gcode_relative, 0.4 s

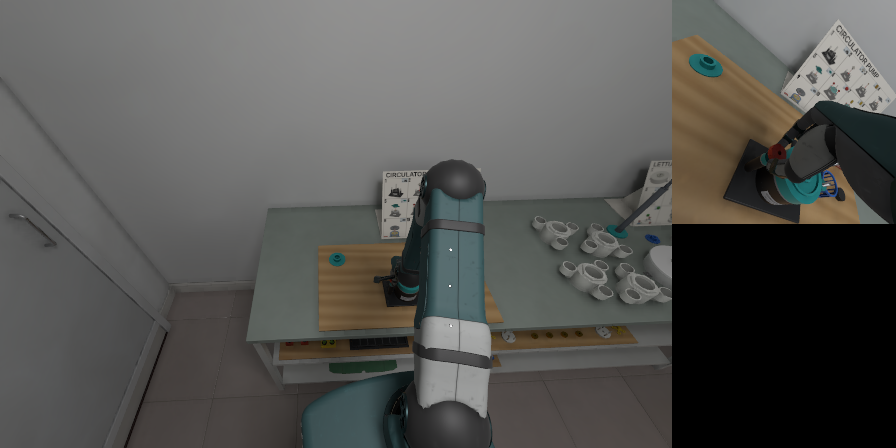R 514 -142 875, 0 0 -100, 95 -33 0, 10, tips 16 29 124, 15 64 126, 7 45 62. Camera 18 159 1739, 67 -12 -73, -18 -98 0

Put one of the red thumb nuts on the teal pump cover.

G91 G1 X0.0 Y0.2 Z-1.6 A0.0 B0.0 C0.0 S0.0
M100 (thumb) -0.5 -10.3 1.2
M100 (index) -1.8 9.8 1.6
M100 (middle) 0.0 -0.1 2.0
